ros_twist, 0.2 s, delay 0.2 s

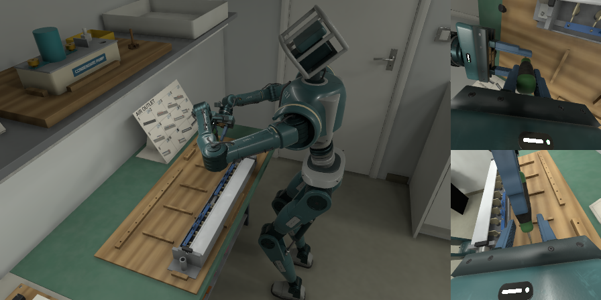R 440 65 968, 0 87 -50, 100 0 0, 44. L 440 90 1001, 0 -50 -87, -1 87 -50, 29. Base. Camera -116 1262 1828, 32 -75 -58, -93 -37 -3

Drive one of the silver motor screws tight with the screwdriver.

right_twist: {linear: {x: 0.001, y: -0.158, z: 0.092}, angular: {x: 0.00, y: 0.00, z: 0.00}}
right_gripper: {position: 0.044}
left_twist: {linear: {x: 0.000, y: 0.000, z: 0.000}, angular: {x: 0.00, y: 0.00, z: 0.00}}
left_gripper: {position: 0.000}
cmd_vel: {linear: {x: 0.000, y: 0.000}, angular: {z: 0.00}}
